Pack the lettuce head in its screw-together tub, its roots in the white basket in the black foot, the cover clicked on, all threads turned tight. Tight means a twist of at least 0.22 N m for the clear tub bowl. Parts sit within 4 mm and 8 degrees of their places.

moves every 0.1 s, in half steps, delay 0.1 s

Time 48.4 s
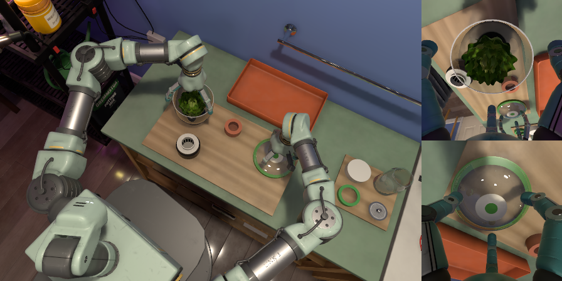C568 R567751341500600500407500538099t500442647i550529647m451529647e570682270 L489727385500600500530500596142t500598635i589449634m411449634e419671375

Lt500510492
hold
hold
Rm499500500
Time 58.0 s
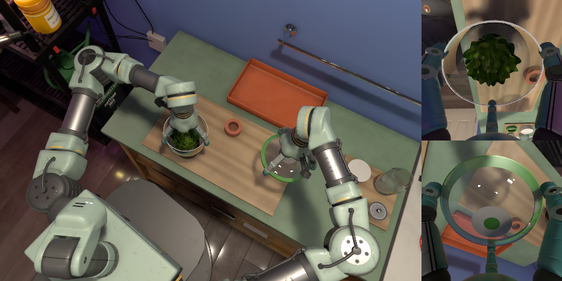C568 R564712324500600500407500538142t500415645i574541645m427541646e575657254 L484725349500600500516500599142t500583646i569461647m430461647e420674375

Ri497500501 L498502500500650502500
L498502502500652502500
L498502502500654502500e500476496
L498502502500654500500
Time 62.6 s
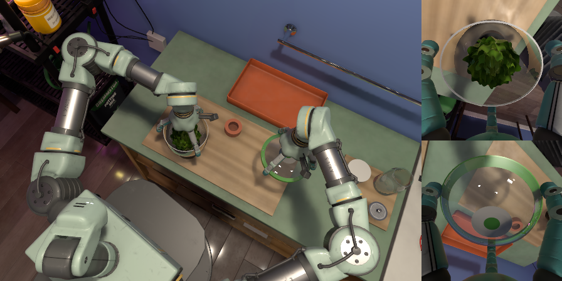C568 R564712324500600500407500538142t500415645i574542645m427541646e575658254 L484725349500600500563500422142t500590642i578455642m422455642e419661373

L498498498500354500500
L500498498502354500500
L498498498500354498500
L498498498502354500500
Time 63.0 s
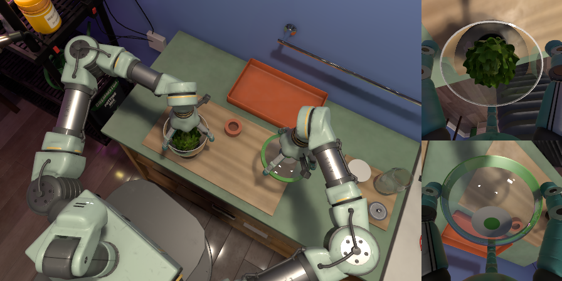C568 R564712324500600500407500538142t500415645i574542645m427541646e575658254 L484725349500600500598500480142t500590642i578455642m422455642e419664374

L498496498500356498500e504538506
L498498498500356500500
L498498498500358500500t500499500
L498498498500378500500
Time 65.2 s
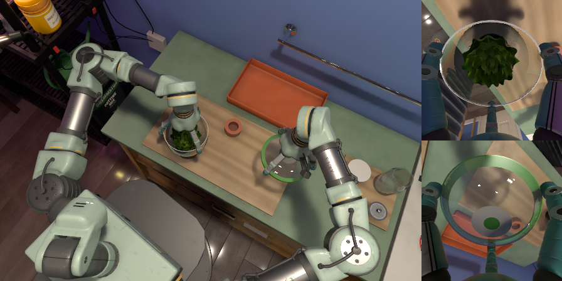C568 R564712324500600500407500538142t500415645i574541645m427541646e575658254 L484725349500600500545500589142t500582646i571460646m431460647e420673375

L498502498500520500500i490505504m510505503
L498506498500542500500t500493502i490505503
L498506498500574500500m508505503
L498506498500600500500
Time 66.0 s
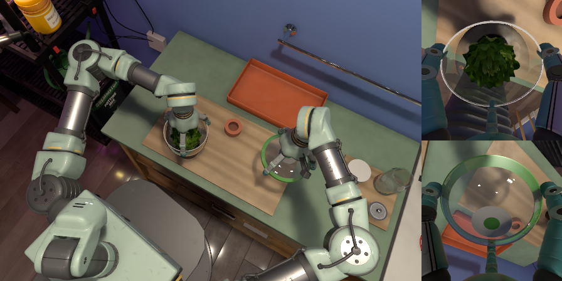C568 R564712324500600500407500538142t500415645i574541645m427541646e575658254 L484726349500600500596500528142t500581646i569460646m431461647e419668374

L500506500500634502500
L500506500500634502500
Ri497498502 L498506500500634500500
L498506498500634500500
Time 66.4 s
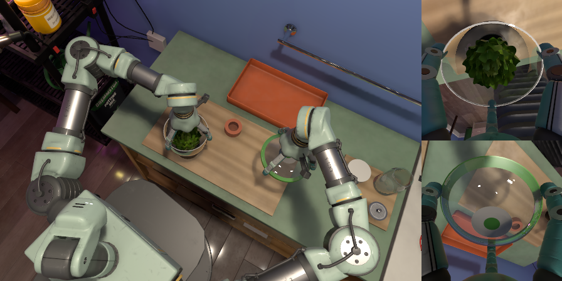C568 R564712324500600500407500538142t500415645i573542645m427541646e575658254 L484726349500600500594500467142t500581646i569460646m431461647e419665374

L498506498500634500500i493507503m508506503
L498506498500634502500
L498506498500636502500
Ri498499501 L498506498500634500500
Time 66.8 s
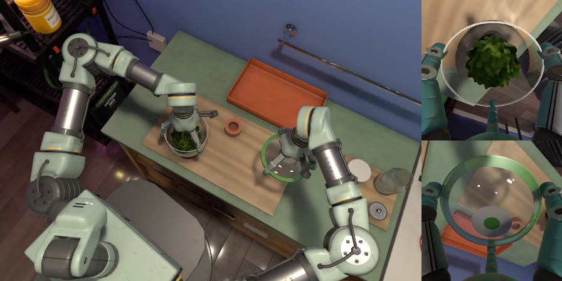C568 R564712324500600500407500538142t500415645i573541645m427541646e575658254 L484726349500600500550500414142t500581646i569461646m430463647e419661373

L498508498500622500500
L498508498500606500500
L498508498500594500500
L498510498500584500500t500493503i494507503m510502503
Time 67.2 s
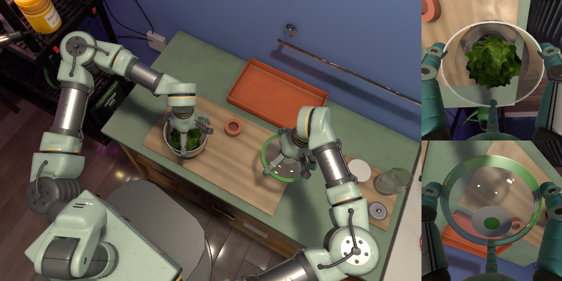C568 R564712324500600500407500538142t500415645i574541645m427541646e575658254 L484726349500600500484500401142t500581646i570461646m430463647e419658372

L498508498500562500500
hold
hold
hold
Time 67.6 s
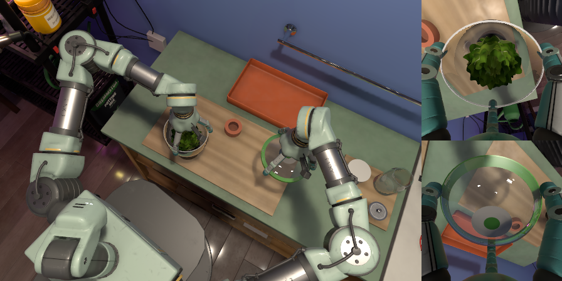C568 R564712324500600500407500538142t500415645i574541645m427541646e575658254 L485726349500600500460500408142t500581647i571461646m430463647e419657372

hold
Rm503498501
Lt500495501i495505502m507502502
Lt500498501i498502501m502501501
Lt500501500i501500500m499500500
Lt500503499i502499500m498499500
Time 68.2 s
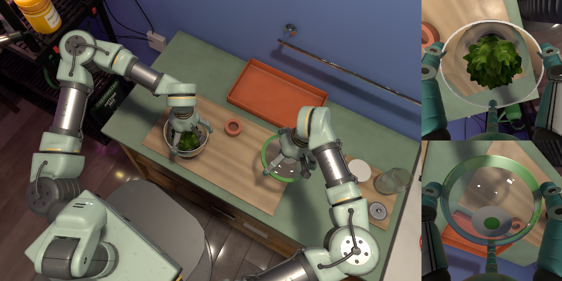C568 R564712324500600500407500538142t500415645i574541645m428541646e575658254 L484727349500600500459500409142t500582646i571461646m429462646e419657372

Lt500503499i503498500m498498500
Lt500504498i503498499m497498499
Lt500508495i506495495m494495496
Lm495495496
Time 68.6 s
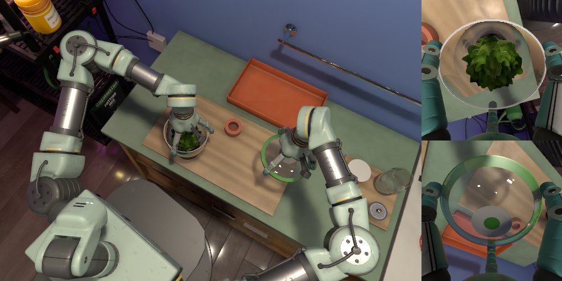C568 R564712324500600500407500538142t500415645i574541645m428541646e575658254 L484727349500600500459500409142t500586644i575458645m426460646e419657372

Lt500503498i503497497
hold
Lm499499499
hold
R494498500 L498494498
R478498505 L498478498m500499500
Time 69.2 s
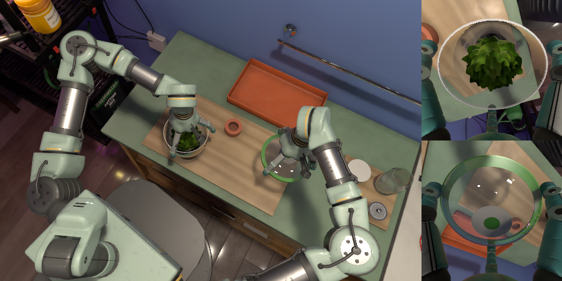C568 R564712324500600500407500538142t500415645i574541645m428541646e575657254 L484727349500600500458500409142t500591641i579455641m421456642e419657372

R457498511 L498456498
R425498521 L498432502
R398498528 L494418508500498500500
R378498535 L480420531500492500500
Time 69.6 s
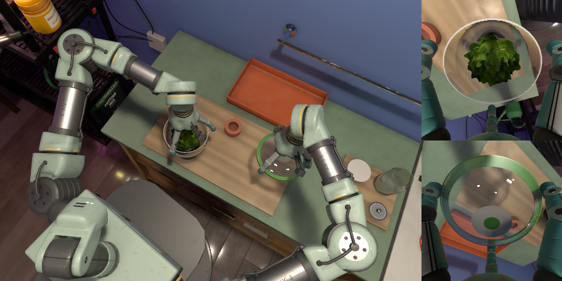C568 R559712326500600500407500538142t500415645i574541645m428541646e574657257 L484723349500600500459500409142t500591641i579455641m421455642e418654371

R368496538 L466430560500484500500
R364496540 L449450589500476500500
R360496541 L441468610500472500500
R360498541 L435480618500470500500
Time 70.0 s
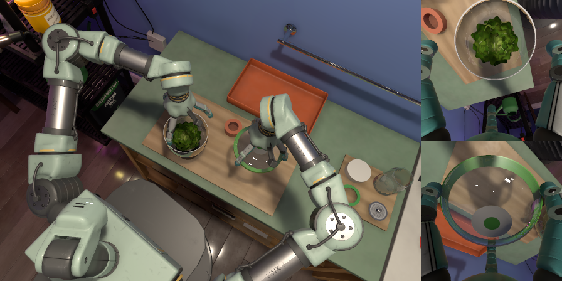C568 R537712333500600500407500538142t500415645i574541645m428541646e566657271 L479711359500600500466500406142t500591641i579455641m421455642e408649370

R360498541 L433486622502468500500
R362498538 L433486624502468502500
R364498538 L433486624502468502500
R364498538 L433486622502468502500
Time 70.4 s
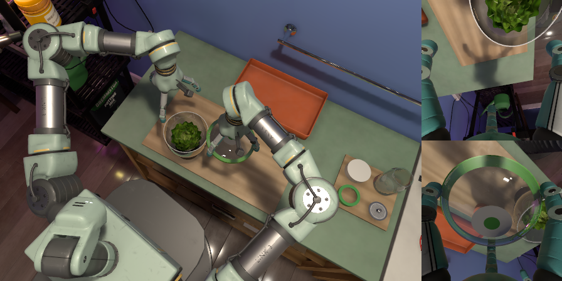C568 R518712339500600500407500538142t500415645i574541645m428541646e557657280 L471709376501600500481500402142t500591641i579455641m421455642e400649370

R364498538 L433486622502468500500
R368500536 L435486618502470500500
R376504534 L439488612500472500500
R405516526 L450490593502476500500
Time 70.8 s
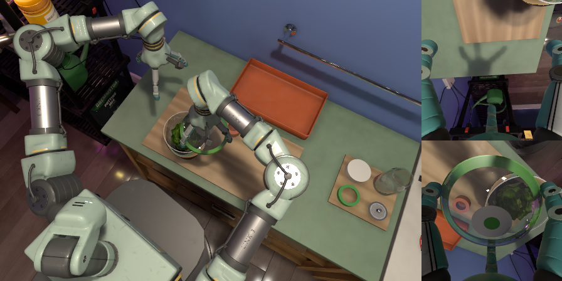C568 R497712346500600500407500538142t500415645i574541645m428541646e543657292 L461708395500600500497500400142t500591641i579455641m421455642e395650369

R437526516 L462490570502482502500
R466524506 L478492541502488502500
hold
hold
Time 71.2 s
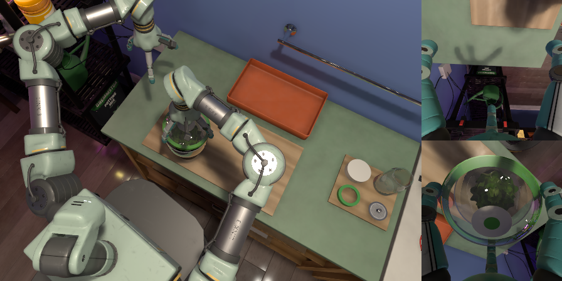C568 R485716350500600500407500538142t500415645i574541645m428541646e534660298 L454707409500600500508500400142t500591641i579455641m421455642e395650369

hold
hold
R500510492i498499501
R501524488m502499502
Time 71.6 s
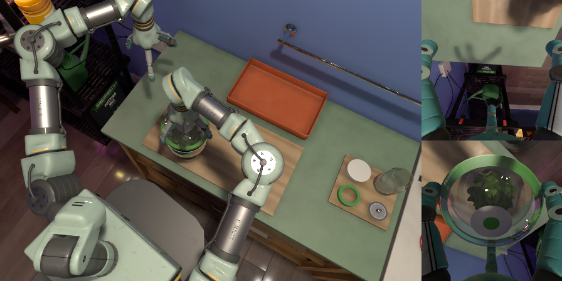C568 R484717350500600500407500538142t500414644i575542645m427541645e533660299 L453706410500600500510500400142t500591641i579455641m421455642e395650369

R503530488t500502500i498499501m502499501
R504526492
R502520494t500501500
R500516496
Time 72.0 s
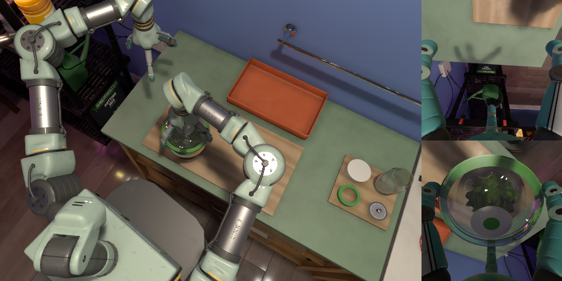C568 R484721349500600500407500538142t500413644i575543644m426542645e534663299 L454706410500600500510500400142t500591641i579455641m421455642e395650369

hold
Ri498499501
hold
Rm502499501
hold
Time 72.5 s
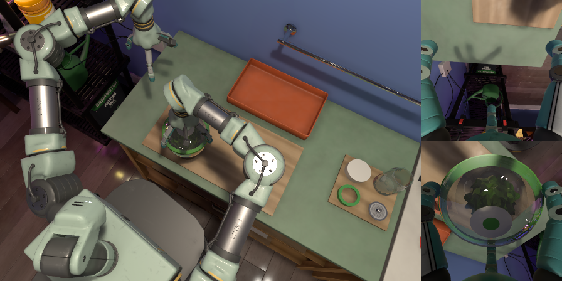C568 R484723348500600500407500538142t500413643i575543644m426542645e535664299 L454706410500600500510500400142t500591641i579455641m421455642e395650369

hold
hold
hold
R502498496
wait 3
Rt500501501i499499501m501500501
Rt500499500i500499500m501500500
Rt500498499i501501499m499501499
Rt500497498i502501498m498501498
Rt500497498i503502498m497501498
Rm497501498
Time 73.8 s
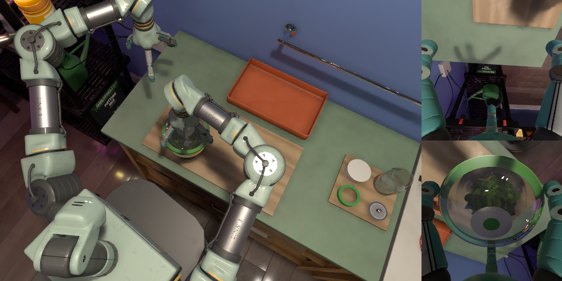C568 R484723348500600500407500538142t500410642i577544643m424543643e535665299 L454706410500600500510500400142t500591641i579455641m421455642e395650369

Ri501501500m498501499
Rt500501500i499500500
R500492496t500501501m500501500
R502478496
R502466496
R502458496
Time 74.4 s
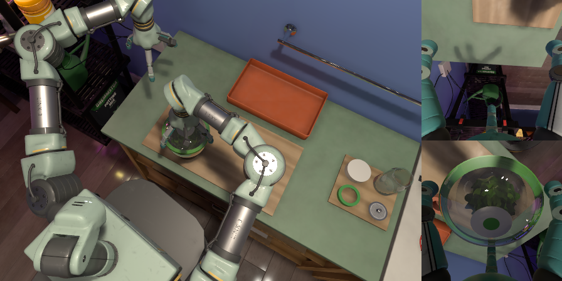C568 R484722348500600500407500538142t500410642i577544642m422544642e535664299 L454706410500600500510500400142t500591641i579455641m421455642e395650369

R500464494
R500476496
hold
hold
